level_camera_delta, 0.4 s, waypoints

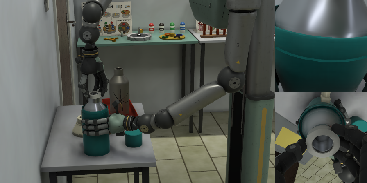R -181 551 1658, 2 100 1, 67 -2 74, 47, tips 0 -30 144, 23 24 146, 0 34 146, -23 25 146. L -191 676 1666, -93 9 35, 35 0 94, 92, tips 0 56 145, 23 -53 147, 0 -54 147, -23 -55 146. Base. Camera 801, -1 31 95, 100 2 0

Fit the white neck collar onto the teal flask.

R500500501500500500502t500499500i500501500m500501500r500501500 L500500500500500500485t500469499i500517501m500518500r500519500 B500500500
